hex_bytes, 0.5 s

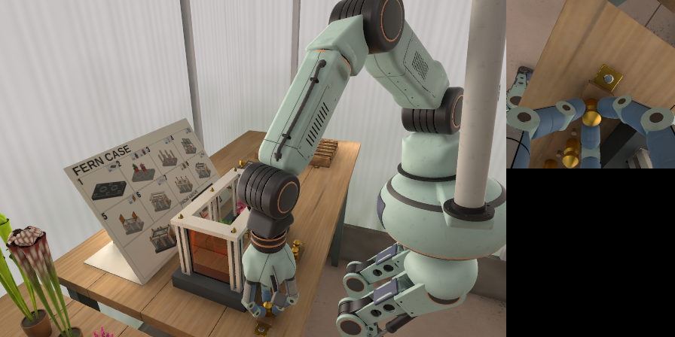R 19 470 396, 0 100 0, -92 0 39, 15, tips 0 -15 147, 14 8 147, -14 8 147. Base. Camera 504, -1 42 91, 100 2 0

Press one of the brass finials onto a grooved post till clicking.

800800800800800800B6B8009D56665E66C2582A1B6C658D800800800
